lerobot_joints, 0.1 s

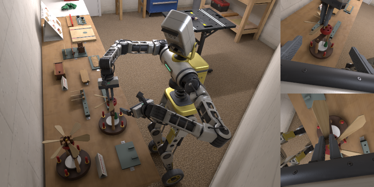R joints 97 5 -80 68 -80 89 -17, 483 66 265, -3 25 -97, 99 -15 -7, 11. L joints 47 84 -31 117 133 -57 137, 404 217 337, 32 -82 -47, -93 -36 0, 110. Torso joints 466. Base. Camera 636 944 1101, -26 -70 -67, -95 31 5
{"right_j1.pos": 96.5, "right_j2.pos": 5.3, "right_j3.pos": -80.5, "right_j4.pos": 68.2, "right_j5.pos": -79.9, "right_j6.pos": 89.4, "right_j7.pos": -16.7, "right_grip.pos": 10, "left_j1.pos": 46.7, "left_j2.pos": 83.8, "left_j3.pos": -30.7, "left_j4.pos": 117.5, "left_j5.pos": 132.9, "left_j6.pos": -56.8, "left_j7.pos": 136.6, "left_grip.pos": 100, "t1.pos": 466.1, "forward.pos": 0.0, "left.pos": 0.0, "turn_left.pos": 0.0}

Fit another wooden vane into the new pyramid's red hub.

{"right_j1.pos": 96.1, "right_j2.pos": 5.3, "right_j3.pos": -80.8, "right_j4.pos": 68.6, "right_j5.pos": -80.2, "right_j6.pos": 89.1, "right_j7.pos": -16.6, "right_grip.pos": 0, "left_j1.pos": 46.7, "left_j2.pos": 83.8, "left_j3.pos": -30.7, "left_j4.pos": 117.5, "left_j5.pos": 132.8, "left_j6.pos": -56.9, "left_j7.pos": 136.7, "left_grip.pos": 100, "t1.pos": 466.1, "forward.pos": 0.0, "left.pos": 0.0, "turn_left.pos": 0.0}
